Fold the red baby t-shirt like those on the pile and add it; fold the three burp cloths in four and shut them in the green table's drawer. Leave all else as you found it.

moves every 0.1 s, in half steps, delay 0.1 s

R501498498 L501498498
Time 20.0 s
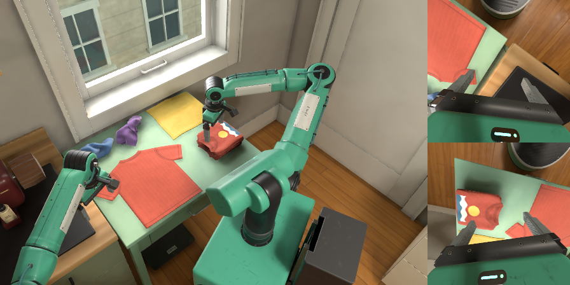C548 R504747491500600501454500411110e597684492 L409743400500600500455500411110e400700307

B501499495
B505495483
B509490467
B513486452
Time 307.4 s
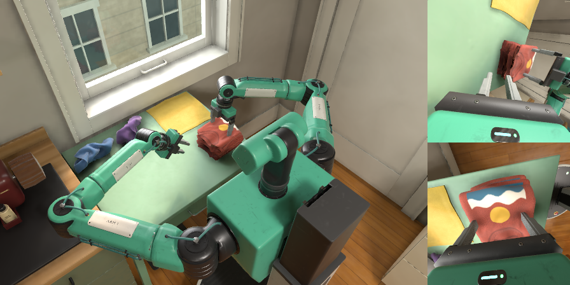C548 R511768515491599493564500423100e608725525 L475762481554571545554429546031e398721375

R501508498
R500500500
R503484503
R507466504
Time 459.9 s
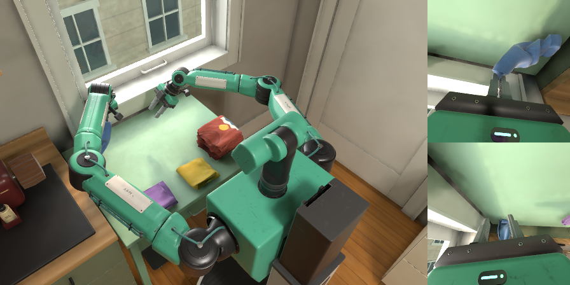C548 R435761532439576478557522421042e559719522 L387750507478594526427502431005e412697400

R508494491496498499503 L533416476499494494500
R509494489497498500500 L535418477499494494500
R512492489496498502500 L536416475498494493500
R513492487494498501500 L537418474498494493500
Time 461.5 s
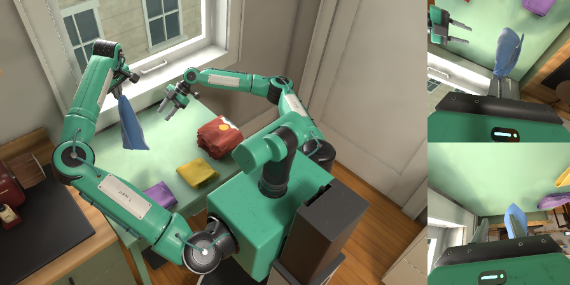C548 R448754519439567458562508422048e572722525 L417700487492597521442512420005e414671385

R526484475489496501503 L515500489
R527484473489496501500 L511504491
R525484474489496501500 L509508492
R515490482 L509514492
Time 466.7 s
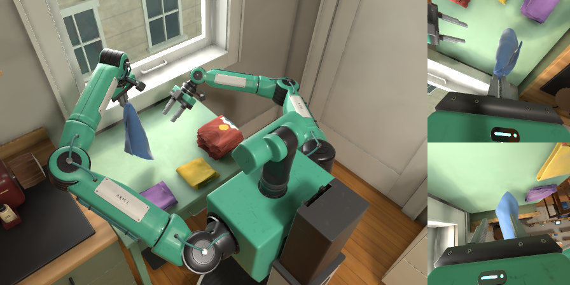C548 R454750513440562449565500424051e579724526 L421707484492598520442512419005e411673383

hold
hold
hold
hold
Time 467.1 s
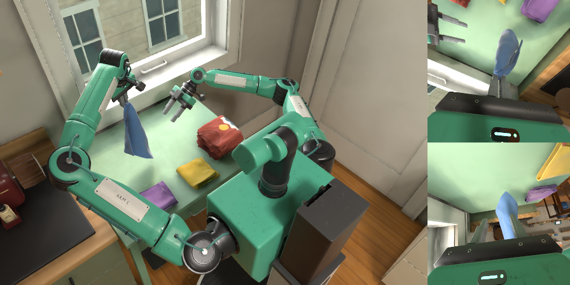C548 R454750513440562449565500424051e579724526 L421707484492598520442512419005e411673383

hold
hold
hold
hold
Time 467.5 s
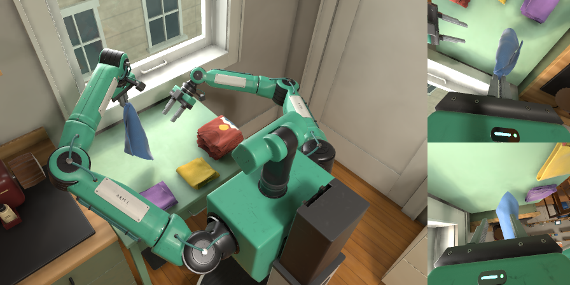C548 R454750513440562449565500424051e579724526 L421707484492598520442512419005e411673383

hold
hold
hold
hold
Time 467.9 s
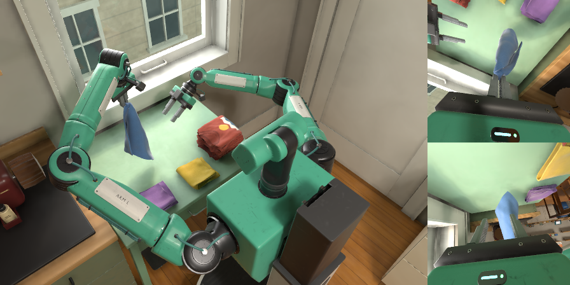C548 R454750513440562449565500424051e579724526 L421707484492598520442512419005e411673383

L503498497500498500500
R501498496 L500498497503490497500
R501496493 L497496497502480494500
R501496490499500502500 L495494496502476494500
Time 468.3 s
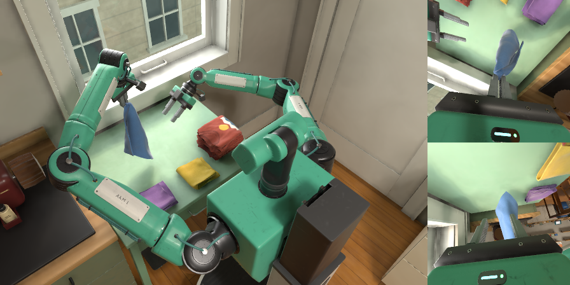C548 R454750512440562449565500424051e579724526 L420707484493598521447514417005e411673382

R502496491 L495496496502476494500
R502496491 L495496496501474493500
R502496491500500500497 L495496496501474493500
R502498491499500502497 L495496496502474494500e503494503
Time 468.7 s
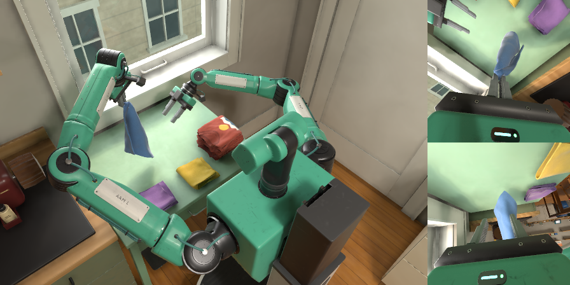C548 R454749511440561449565500424051e579725526 L419707484494598520464517408005e411673382

R501498493 L495498496502472494500
R499496492 L495498496502470491500
R501496490 L493500496502468491500
L493498496501472493500
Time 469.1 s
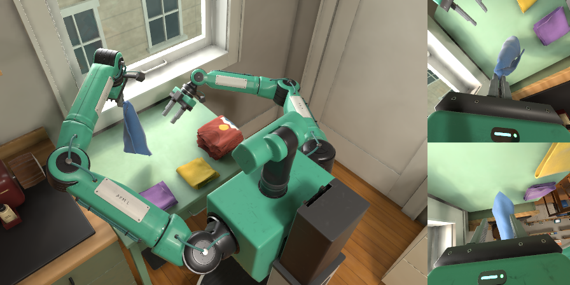C548 R454749510439560448565500424048e579725526 L418706483495598520486519403004e411672381

R501498496 L497498497501478496500
R502496494 L500498497501480496500
L497498497501480496500
R501496496499500502500 L495498496501480496500
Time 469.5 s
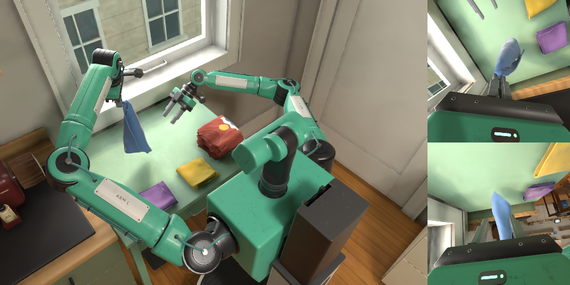C548 R454749509439560448565500424048e580725526 L417707483495598520504520402004e411672381

R499498494 L495498496501480496500
Re497494500 L495498496501480496500
R501498496 L497498495501480496500
R502496494 L498500496501480496500
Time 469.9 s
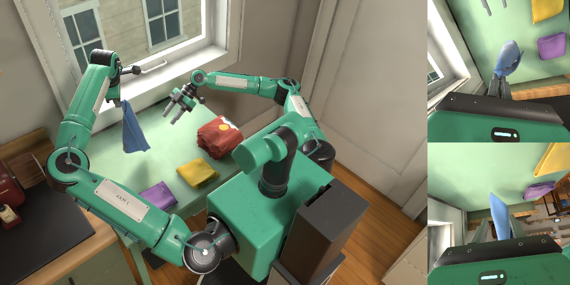C548 R454749508439560448565500424048e580724526 L415707483495598520520520404004e411672380

L497500497501480496500
R501496496 L495498496501480496500
R499496494 L495498496501480493500e502496501
R501496493 L495500496501474493500
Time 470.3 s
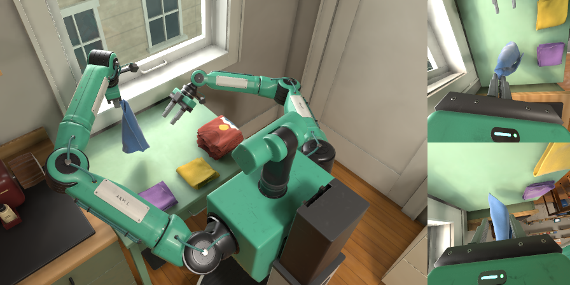C548 R454748507439560448565500424048e580724526 L414707483496598520535520408004e411672380

R502498491499500502500 L495500496501468493500
R502498491 L495500496501470493500
R501496493 L494500498502472494500
R499496492 L494502498501476496500
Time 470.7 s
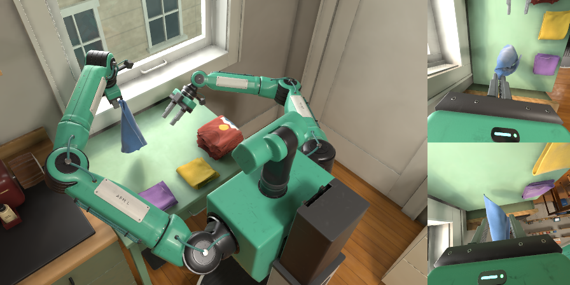C548 R454748506438559448565499424048e580724526 L413707482497598520555518419004e411671379

R501496490500500503500 L495502496501480496500
R502496491 L497504497501480496500
R504496493500500500497 L497506497500482497500
R502496491500500500500 L497508497500484497500
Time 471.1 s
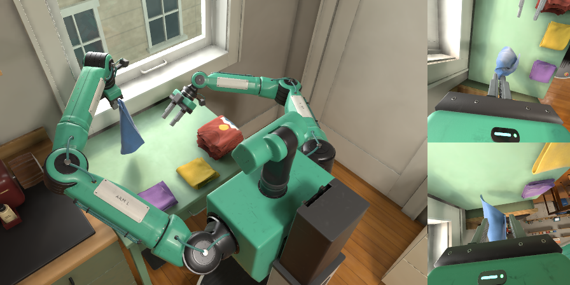C548 R454748505438558448564500424048e581724526 L412708482497598520568517429004e411671379

R501496493499500502500 L497508497501484498500
R501496493 L497510497501486498500
R502498491 L498510499500490497500
R501498493
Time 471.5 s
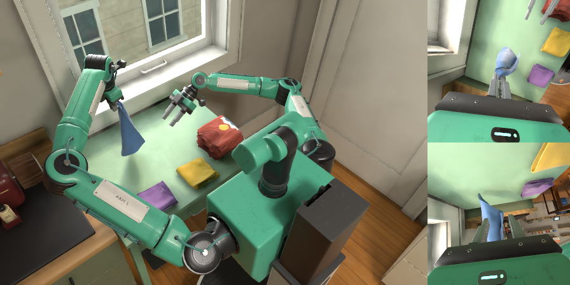C548 R454747503437558447565500424045e581724526 L411711482497598520576516436004e410671378

hold
hold
hold
L501498498
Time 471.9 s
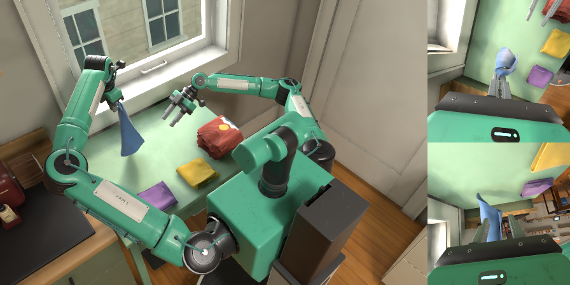C548 R454747503437558447565500424045e581724526 L411711482497598520576515437004e410672379

hold
hold
hold
R501498498
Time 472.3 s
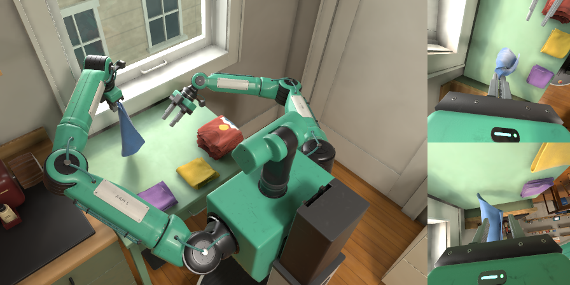C548 R454747503437558447565500424045e581724526 L411712482497598520576515437004e410672379

hold
hold
hold
hold
hold
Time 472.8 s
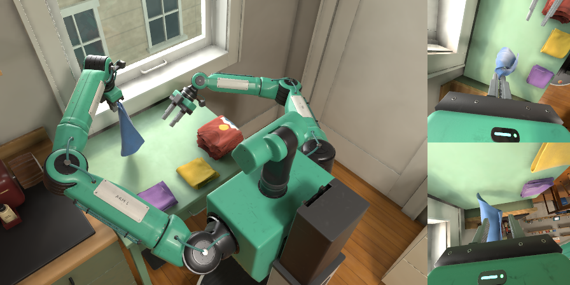C548 R454747503437558447565500424045e581724526 L411712482497598520576515437004e410672379

hold
hold
hold
hold
hold
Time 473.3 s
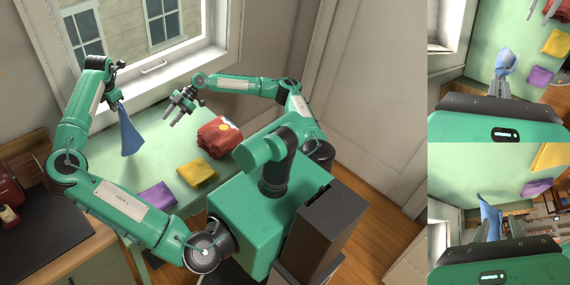C548 R454747503437558447565500424045e581724526 L411712482497598520576515437004e410672379

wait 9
R489502488500498500497
R477506478500494500500
R471508473500492500500
R473508473500492500500
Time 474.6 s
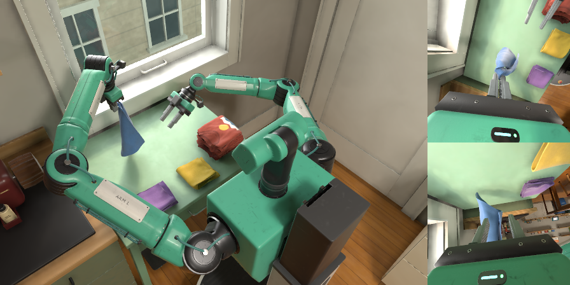C548 R452748502438557446565500424045e578725526 L411711482497598520576515437004e410672379

R473508473500492500496
R473506473500492500493
R474506475502494501500e460502492
R472506474502494501500e458502491
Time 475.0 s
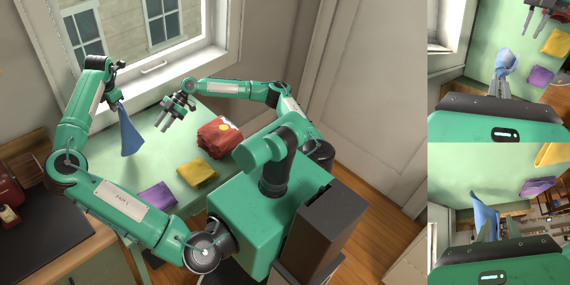C548 R446750496442557442570499429034e570727524 L411712482497598520576515437004e410672379

R472506474500492500500e459504489
R474508475500492500495
R474508475500492500500
R476508475500494500500
